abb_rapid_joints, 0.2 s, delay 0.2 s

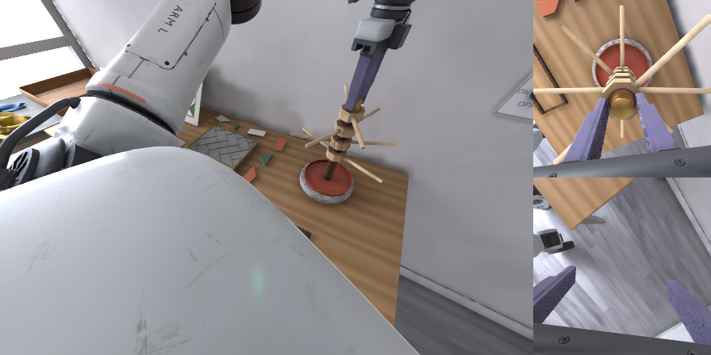R joints 95 42 -72 95 96 -111 -13, 470 -215 290, 0 0 -100, 93 -37 0, 128. L joints 122 28 -123 54 -58 95 116, 581 290 330, 0 0 -100, 99 12 0, 40. Torso joints 390. Base. Head 53 49. Camera 117 62 557, 40 53 -75, 80 -61 0
T_ROB_R: MoveAbsJ [94.6,41.6,-71.8,94.8,95.6,-110.8,-13.1], vmax, fine, tool0;
T_ROB_R: g_MoveTo 128.0;
T_ROB_L: MoveAbsJ [122.2,28.0,-122.6,54.0,-58.1,94.6,115.7], vmax, fine, tool0;
T_ROB_L: g_MoveTo 39.5;
Set_torso [390.3];
Set_base [0.0,0.0,0.0];
Set_head [52.7,48.6];

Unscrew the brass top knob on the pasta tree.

T_ROB_L: MoveAbsJ [120.4,28.8,-118.2,53.9,-61.7,96.3,66.0], vmax, fine, tool0;
Set_base [-0.1,0.0,0.0];
